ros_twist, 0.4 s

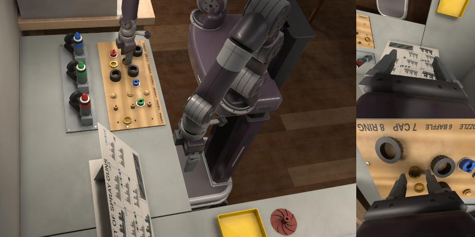R 341 -316 37, 0 0 -100, -17 98 0, 50. L 283 364 358, 0 1 -100, 0 100 1, 94. Base. Camera 563 840 1315, -25 -51 -82, -96 22 15

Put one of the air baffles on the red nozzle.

right_twist: {linear: {x: -0.001, y: -0.001, z: -0.008}, angular: {x: 0.00, y: 0.00, z: 0.00}}
right_gripper: {position: 0.050}
left_twist: {linear: {x: 0.000, y: 0.000, z: 0.000}, angular: {x: 0.00, y: 0.00, z: 0.00}}
left_gripper: {position: 0.094}
cmd_vel: {linear: {x: 0.000, y: 0.000}, angular: {z: 0.000}}
